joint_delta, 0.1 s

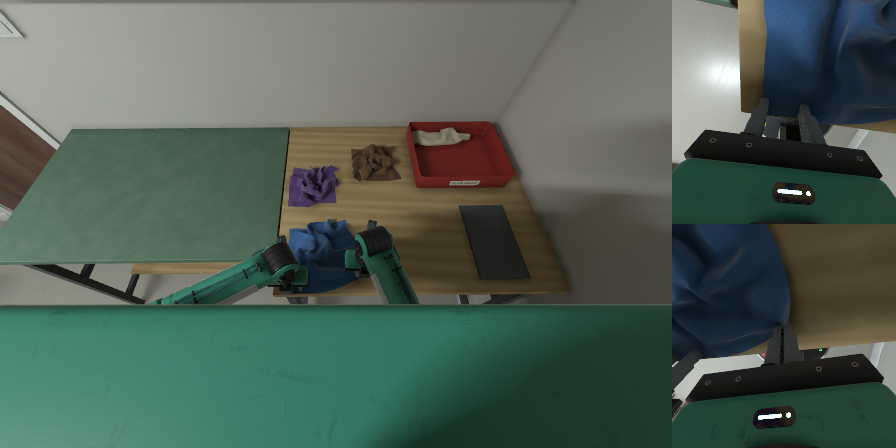R joints -5 -2 -22 103 0 -98 22, 397 -73 35, 0 8 -100, 0 -100 -8, 2. L joints 14 32 -60 107 27 -86 59, 359 135 14, 0 0 -100, 0 -100 0, 42. Torso joints 823. Base. Head 0 60. Camera 120 1 817, 50 0 -87, 0 -100 0

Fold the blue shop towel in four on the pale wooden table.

R500500500500500500500498 L499500500496500503499497 B500500500 E500500
